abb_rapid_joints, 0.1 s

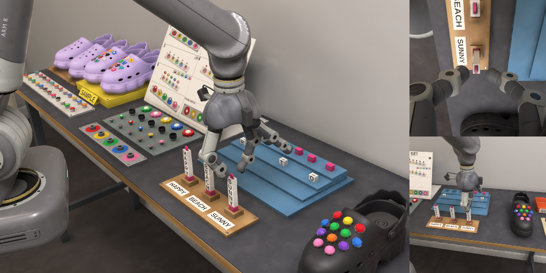R joints 9 13 6 117 -17 59 -38, 511 -28 119, -1 1 -100, 94 33 0, 23, tips 0 -24 176, 30 121 160, 0 22 178, -30 125 157. Torso joints 693. Base. Camera 277 -920 666, 18 87 -45, 97 -23 -7
MoveAbsJ [9.3,13.4,6.0,116.7,-16.7,59.1,-37.9], vmax, fine, tool0;
g_MoveTo 23.2;
Set_thumb [0.0,-24.2,175.9];
Set_index [30.3,121.5,159.9];
Set_middle [0.0,22.2,178.2];
Set_ring [-30.3,124.7,157.0];
Set_torso [693.1];
Set_base [0.0,0.0,0.0];

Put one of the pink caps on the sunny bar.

MoveAbsJ [9.7,15.2,7.9,109.9,-19.5,65.4,-49.5], vmax, fine, tool0;
g_MoveTo 23.3;
Set_thumb [0.0,-23.9,175.9];
Set_index [30.3,125.5,155.9];
Set_middle [0.0,22.4,178.1];
Set_ring [-30.3,124.8,156.6];
